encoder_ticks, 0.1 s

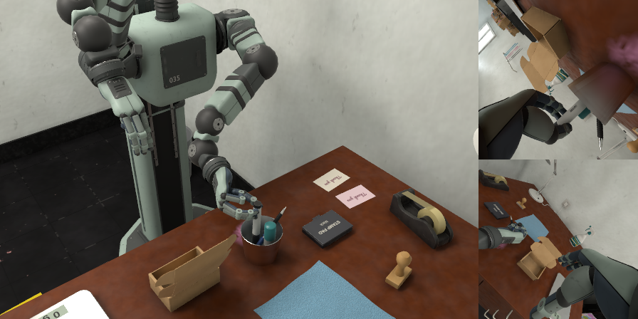R joints 165 -16 -49 110 -51 -25 0, 466 -316 293, 0 0 -100, 100 0 0, 81, tips 13 -10 103, 18 89 104, 3 90 105, -11 90 102. L joints 97 -18 67 66 38 65 -114, 628 -144 121, 86 48 -14, -49 87 -2, 13, tips 13 -26 104, 20 -51 105, 5 -51 105, -8 -36 46. Torso joints 696. Camera 1199 -613 802, -64 48 -60, 60 80 0
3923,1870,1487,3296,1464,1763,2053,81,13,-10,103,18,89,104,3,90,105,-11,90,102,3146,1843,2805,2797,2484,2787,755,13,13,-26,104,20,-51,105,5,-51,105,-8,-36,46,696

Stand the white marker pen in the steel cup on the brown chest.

3922,1870,1487,3295,1464,1763,2054,81,13,-10,103,18,89,104,3,90,105,-11,90,102,3144,1842,2799,2796,2479,2787,757,0,14,-35,101,19,-46,103,5,-46,103,-8,-35,47,696
